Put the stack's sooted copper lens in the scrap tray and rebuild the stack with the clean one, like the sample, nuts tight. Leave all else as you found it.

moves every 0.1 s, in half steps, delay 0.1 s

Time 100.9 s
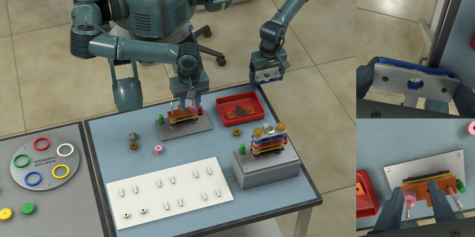C547 R501841567501600499404501473035e427780581 L568863619499600500404499474093e608797682

R445546431
R433546440
R423544452e441518496
R425542463
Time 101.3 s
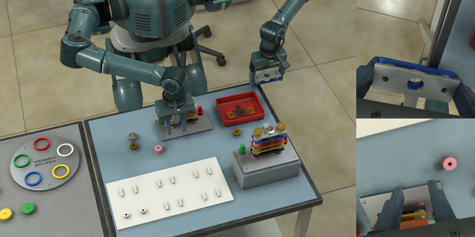C547 R488851553501600499404501473035e419786579 L568863619499600500404499474093e608797682

R438532474
R453522482
R475510492
R492504498
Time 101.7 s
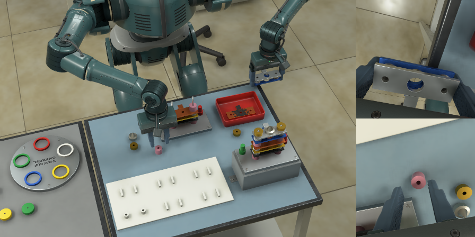C547 R476857547501600499404501473035e408789579 L568863619499600500404499474093e608797682

hold
R500500500
R500502500
R500518500
R500536500
R500542500
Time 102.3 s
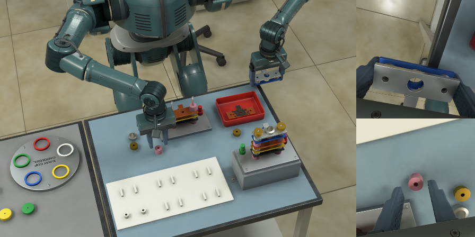C547 R476858547501600499404500473035e408790579 L568863619499600500404499474093e608797682

R502534500
R500520502
hold
hold
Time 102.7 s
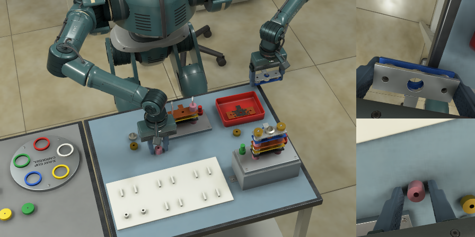C547 R476865548501600499404500473035e408793578 L568863619499600500404499474093e608797682

R500500500
R500500500500500500483
hold
hold
hold
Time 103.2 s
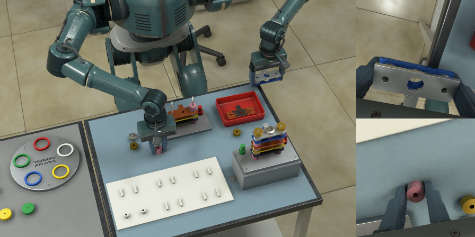C547 R476866548501600499404500473023e408793578 L568863619499600500404499474093e608797682

hold
hold
R500500500500500500495
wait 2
R502468500
R502436507
R511414523e499452510
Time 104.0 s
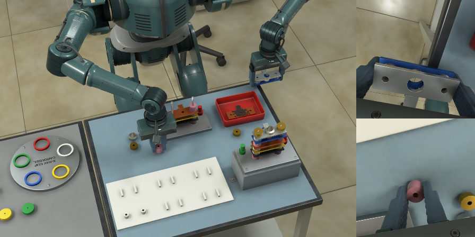C547 R476861548501600499404500473022e408792578 L568863619499600500404499474093e608797682

R520410544
R529408559
R532414568
R532420570
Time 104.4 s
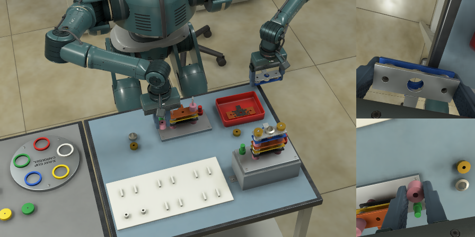C547 R481843557501600499404500473022e408782581 L568863619499600500404499474093e608797682

R532426568
R526456554
R517490537e513484505
R510506519
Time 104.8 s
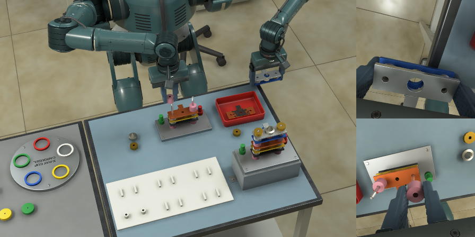C547 R487831570500600499404500473022e412774583 L568863619499600500404499474093e608797682

hold
R500500500
hold
hold
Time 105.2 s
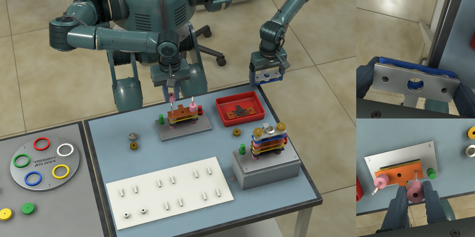C547 R488831572501600499404500473022e413774583 L568863619499600500404499474093e608797682

hold
R500502500
R500506500
R500510500
R500512500
R500512500
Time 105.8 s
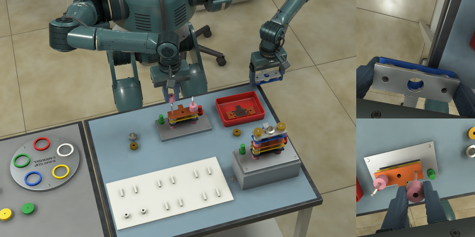C547 R488832572501600499404500473022e413774583 L568863619499600500404499474093e608797682

R500512500
R500512500
R500512500
R500512500
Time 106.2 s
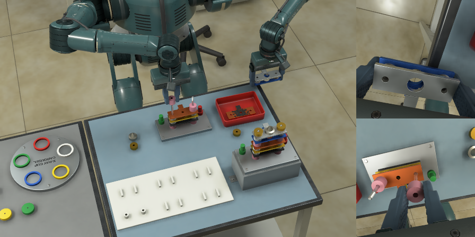C547 R488835572501600499404500473022e413775583 L568863619499600500404499474093e608797682

R500510500
R500510500
R498510500
R498512500
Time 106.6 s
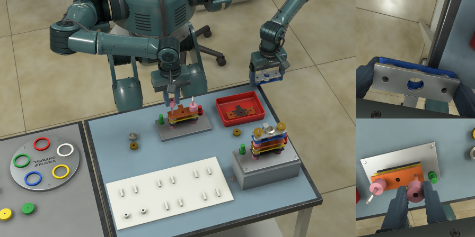C547 R488837572501600499404500473022e413776582 L568863619499600500404499474093e608797682

R500500500
hold
hold
hold
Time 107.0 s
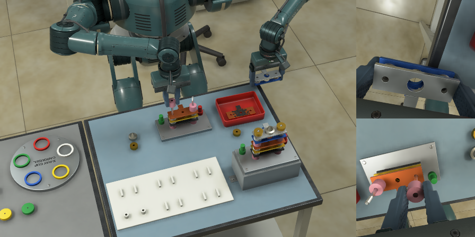C547 R488837572501600499404500473022e413776582 L568864619499600500404499474093e608797682

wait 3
R498500500
R498502500
hold
R500502498
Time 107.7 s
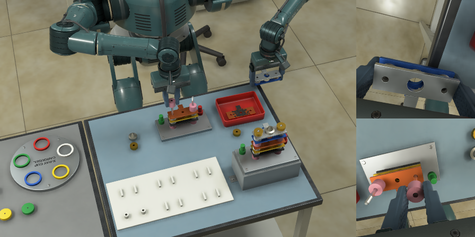C547 R488838572501600499404500473022e412777582 L568863619499600500404499474093e608797682

hold
R502500499
R502500500
hold
R501502502
hold
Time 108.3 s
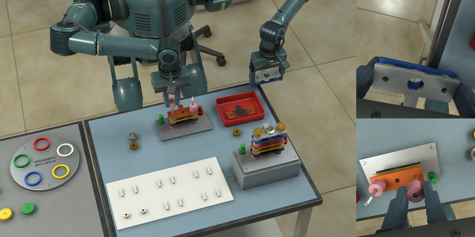C547 R488838572500600499404500473022e413777582 L568863619499600500404499474093e608797682

hold
R500500502
R498504500
R498508500
R498510500
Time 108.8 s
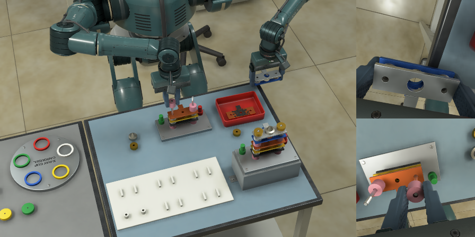C547 R488838572501600499404500473022e413777582 L568863619499600500404499474093e608797682

R500510500
R500510500
R500512500
R500510500
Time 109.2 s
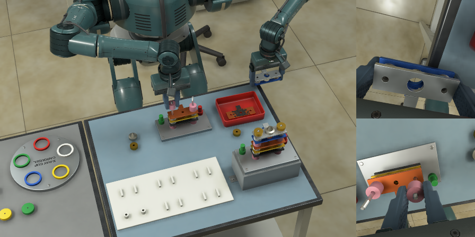C547 R488840572501600499404500473022e413778582 L568863619499600500404499474093e608797682

R500510500
R500510500
R500510500
R500510500
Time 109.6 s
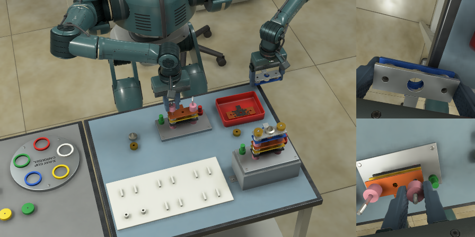C547 R488843572501600499404500473022e413779581 L568863619499600500404499474093e608797682

R500510500
R500512500
R500510500
R500510500
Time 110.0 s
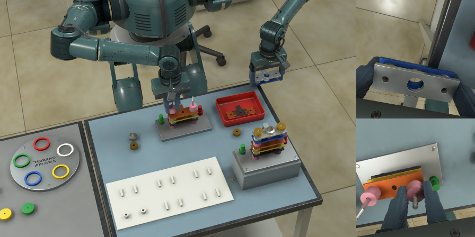C547 R488845572501600499404500473022e413780581 L568863619499600500404499474093e608797682

R500510500
R500512500
R500510500
hold
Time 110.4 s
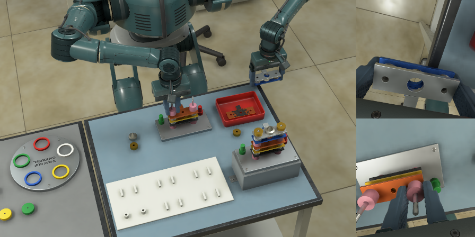C547 R488847572501600499404500473022e413781580 L568863619499600500404499474093e608797682

R500502500
hold
hold
R500502500500500500513 L482476489
R500496500 L463456476
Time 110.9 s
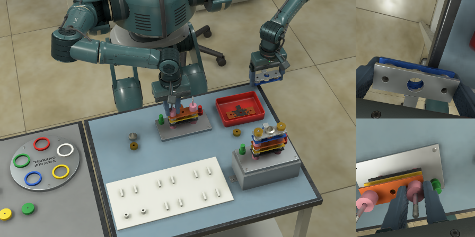C547 R488848572501600499404500473022e413781580 L568863619499600500404499474093e608797682

R498474500 L438450460
R498444500 L422456449
R498418500e494462515 L411458445e465440394
R493412496e492460516 L409456442500500500500e454440396
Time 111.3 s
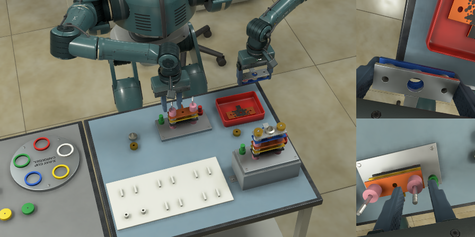C547 R488840572501600499404500473035e412779581 L554853610499600500403499474093e605789668

R469450482e472482512 L410456440e446446402
R445504465e452510502 L409460442e440456411
R433544456e443528498 L409458442
R431560456e443536498 L407456442
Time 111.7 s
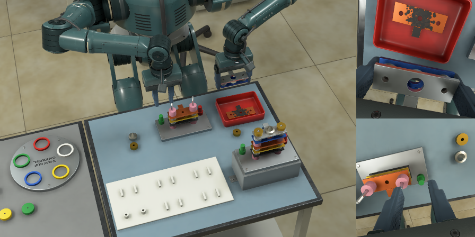C547 R480834567501600499404500473035e407775583 L534844598499600500403499474093e594778647

R432568458e444538500 L411458443
R434568459e448538503 L412460441
R434566459e453536505 L412460441498500500500
R438566462e457534506 L409460442
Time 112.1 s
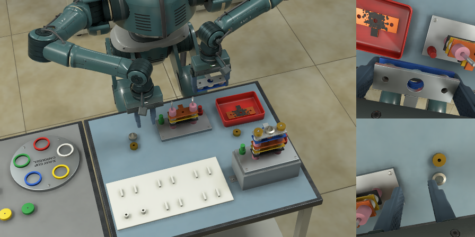C547 R465847558501600499404501473035e395783584 L515836586499600501403499474093e578771631

R452558471500500500500 L411464443
R471544482 L418476448
R488524491500500500500 L443504463
L472530481
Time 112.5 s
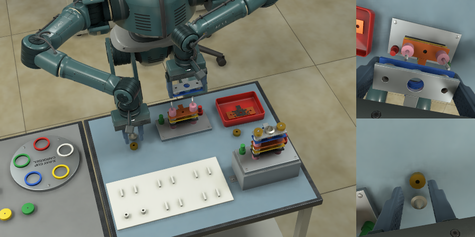C547 R457859553501600499404501473035e389790584 L497830575499600500403499474093e559769620

R500500500 L493528494
L500510498
L500500500
hold
hold
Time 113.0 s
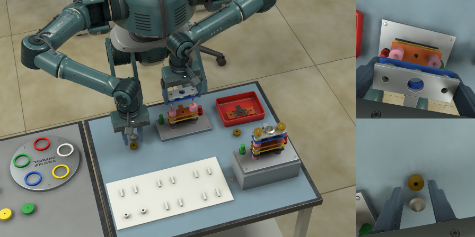C547 R456859552501600499404501473035e389790584 L495834573499600500403499474093e556771617

hold
L500500502
L500504500502500500500
L500510500
L500512500
L500510500
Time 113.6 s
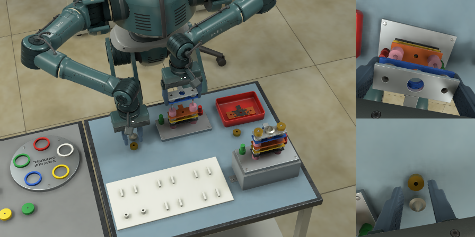C547 R456859552501600499404501473035e389790584 L495835573499600501403499474093e556772617

L500508500
L500510500
L500510500
L500510500
